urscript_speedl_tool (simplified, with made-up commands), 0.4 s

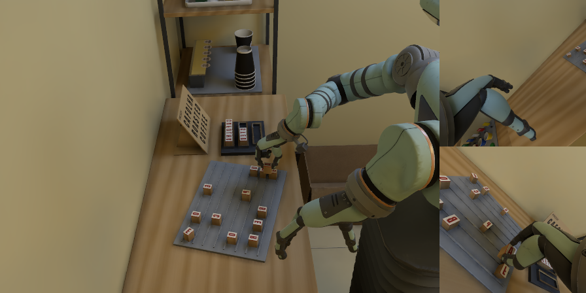R 87 818 945, 0 100 -1, -97 0 25, 8, tips 13 25 104, 13 53 105, 5 37 57. L 110 512 410, 0 100 0, 100 0 -3, 81, tips 13 10 103, 18 -89 104, 3 -89 105. Base. Camera 903, -4 62 79, 100 6 0

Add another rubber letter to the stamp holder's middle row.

right: speedl(in_tool([-0.196, 0.104, -0.006, -0.01, 0.00, -0.19]), a=5)
right: rq_move(255)
right: set_thumb([0.000, 0.000, 0.000])
right: set_index([0.000, 0.000, 0.000])
right: set_middle([0.000, 0.000, -0.004])
left: speedl(in_tool([0.002, 0.000, -0.001, 0.00, 0.00, 0.00]), a=5)
left: rq_move(0)
left: set_thumb([0.000, 0.000, 0.000])
left: set_index([0.000, 0.000, 0.000])
left: set_middle([0.000, 0.000, 0.000])
set_base([0.000, 0.000, 0.000])
